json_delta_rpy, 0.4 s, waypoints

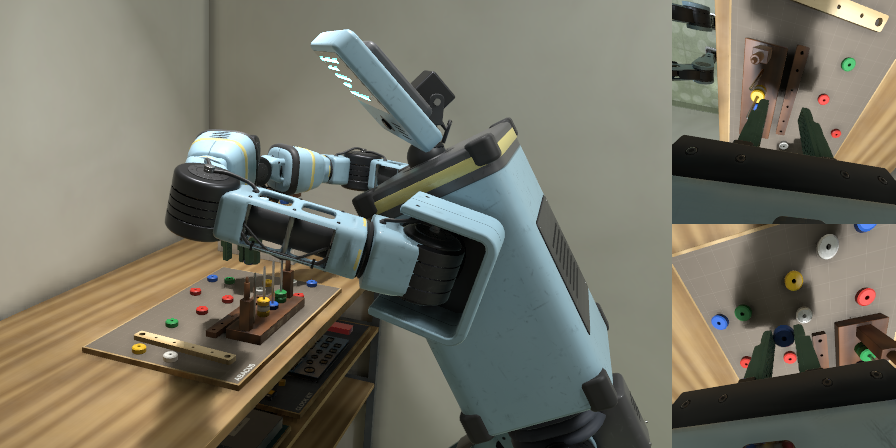R 558 -144 93, 0 0 -100, -100 1 0, 25. L 485 49 165, 0 -1 -100, 100 -1 0, 38. Base. Camera -96 1140 573, 32 -91 -26, -94 -34 5

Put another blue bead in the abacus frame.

{"right": {"position": {"x": -74.9, "y": 77.4, "z": 58.1}, "rotation": {"roll": 0.1, "pitch": 0.4, "yaw": 0.0}, "grip": 0.00}, "left": {"position": {"x": 71.9, "y": 120.4, "z": -60.1}, "rotation": {"roll": 0.5, "pitch": -0.2, "yaw": 0.0}}, "base": {"forward": 0.0, "left": -0.2, "turn_left": 0.0}}
